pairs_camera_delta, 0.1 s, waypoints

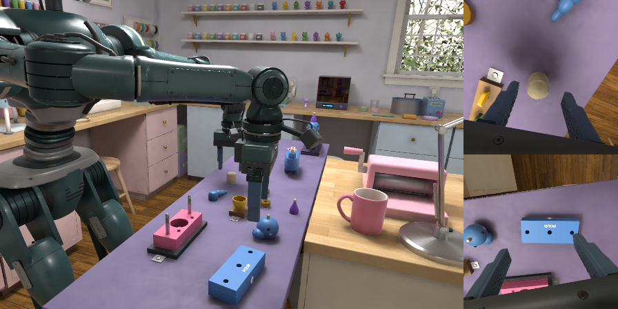R 49 88 594, -3 96 29, -24 27 -93, 84. L -4 40 1094, -3 96 29, -99 -8 15, 58. Base. Camera 1212, 3 -96 -29

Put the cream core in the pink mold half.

R: position x=-1 y=+0 z=-1 rotation rx=-0.2 ry=-0.8 rz=-0.2 grip=+1 | L: position x=+0 y=+2 z=+1 rotation rx=-0.1 ry=+0.8 rz=+0.1 grip=-9 | base forward=+0 left=+0 turn_left=+0.0
